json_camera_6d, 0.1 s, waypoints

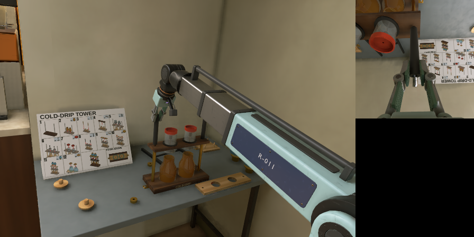R -87 -5 1068, -31 69 65, -86 9 -50, 18. Camera 1433, 9 -95 -32
{"arm": {"position": [-0.087, -0.005, 1.068], "rotation": [0.404, 0.721, -0.564, -0.859, 0.087, -0.504], "gripper": 0.018}}

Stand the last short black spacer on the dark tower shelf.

{"arm": {"position": [-0.088, 0.003, 1.070], "rotation": [0.405, 0.724, -0.558, -0.857, 0.088, -0.508], "gripper": 0.001}}
